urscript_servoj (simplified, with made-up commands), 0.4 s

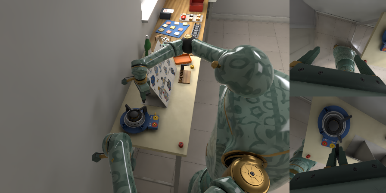R joints 87 45 -86 94 -132 106 158, 517 -246 198, -1 -1 -100, 61 -79 0, 9. L joints 106 51 -95 114 130 -109 97, 449 226 288, 0 0 -100, 0 -100 0, 110. Torso joints 309. Base. Camera 233 536 1102, 22 -64 -74, -96 -25 -7
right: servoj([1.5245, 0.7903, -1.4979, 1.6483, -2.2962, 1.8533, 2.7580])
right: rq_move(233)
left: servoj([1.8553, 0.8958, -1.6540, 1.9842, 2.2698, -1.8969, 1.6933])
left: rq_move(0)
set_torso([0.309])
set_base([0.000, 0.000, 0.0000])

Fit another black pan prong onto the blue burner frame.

right: servoj([1.5333, 0.4561, -1.5196, 1.2161, -2.2798, 1.7999, 2.5655])
right: rq_move(255)
left: servoj([1.8544, 0.8970, -1.6533, 1.9842, 2.2698, -1.8960, 1.6916])
set_base([0.000, 0.000, -0.0001])
